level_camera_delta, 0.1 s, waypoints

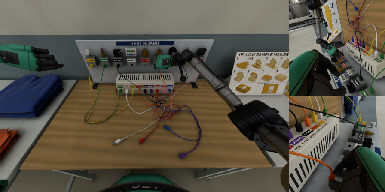R 93 359 594, -5 61 79, -99 5 -11, 3, tips 16 34 124, 16 58 125, 6 45 63, -10 43 56, -22 42 51. L -358 216 382, 27 49 83, -94 -6 34, 12, tips 16 -28 124, 15 -65 126, 6 -43 74, -10 -40 66, -21 -39 59. Base. Head 0 43. Camera 566, 0 73 69, 100 0 0

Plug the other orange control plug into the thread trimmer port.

R501501509500503505497t504532485i507468483m500500500r500499500l501500500 L500500500500500500501t500501500i501500500m500500500r500499499l499500500 B500499500 E500498
